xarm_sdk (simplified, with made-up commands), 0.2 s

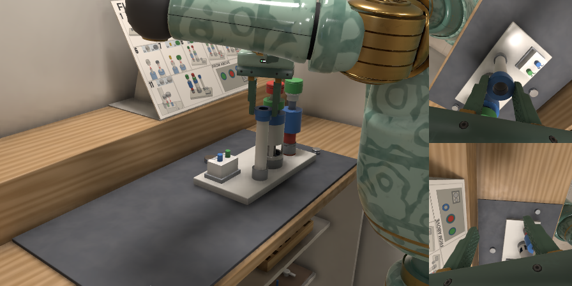R 560 -148 299, -1 0 -100, -88 -47 1, 68. L 356 132 188, 1 0 -100, 82 58 1, 36. Base. Camera -264 810 483, 70 -61 -38, -66 -75 1
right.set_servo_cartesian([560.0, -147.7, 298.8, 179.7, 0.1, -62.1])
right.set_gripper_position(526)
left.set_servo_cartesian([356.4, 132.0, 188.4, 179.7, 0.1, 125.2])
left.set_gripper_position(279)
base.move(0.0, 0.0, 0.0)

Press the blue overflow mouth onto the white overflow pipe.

right.set_servo_cartesian([560.1, -147.6, 298.5, 179.7, 0.1, -62.1])
left.set_servo_cartesian([356.6, 132.1, 187.9, 179.6, 0.1, 125.2])
left.set_gripper_position(387)
base.move(0.1, 0.0, 0.0)
